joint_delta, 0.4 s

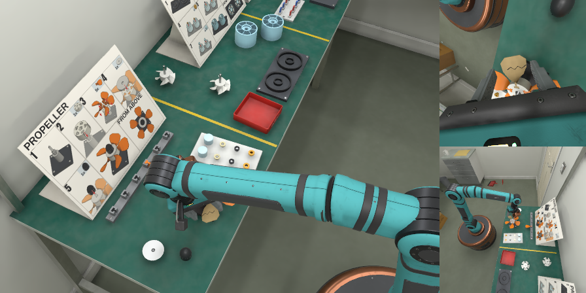R joints -10 10 98 -12 94 62, 664 62 891, -32 -26 -91, 70 58 -41, 65. Camera 395 512 1920, 27 -52 -81, -87 -49 2

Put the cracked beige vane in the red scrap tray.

R501499506499495500500
